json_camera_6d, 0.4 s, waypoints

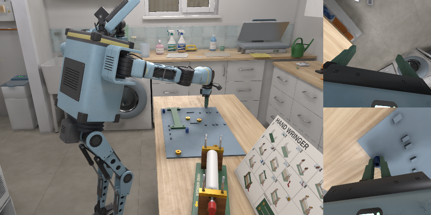R 305 -20 1754, 2 92 38, -32 37 -88, 17. L -297 -404 1913, 1 92 38, -67 -28 68, 110. Base. Camera 689, -1 -92 -38
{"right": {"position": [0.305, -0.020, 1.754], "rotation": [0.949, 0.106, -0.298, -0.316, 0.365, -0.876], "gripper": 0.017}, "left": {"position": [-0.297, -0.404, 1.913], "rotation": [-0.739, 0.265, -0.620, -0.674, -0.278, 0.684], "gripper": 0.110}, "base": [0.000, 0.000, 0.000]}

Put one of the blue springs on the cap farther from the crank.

{"right": {"position": [0.293, -0.016, 1.616], "rotation": [0.860, 0.183, -0.477, -0.510, 0.329, -0.794], "gripper": 0.000}, "left": {"position": [-0.298, -0.404, 1.913], "rotation": [-0.739, 0.265, -0.620, -0.674, -0.278, 0.684], "gripper": 0.110}, "base": [0.000, 0.000, 0.000]}
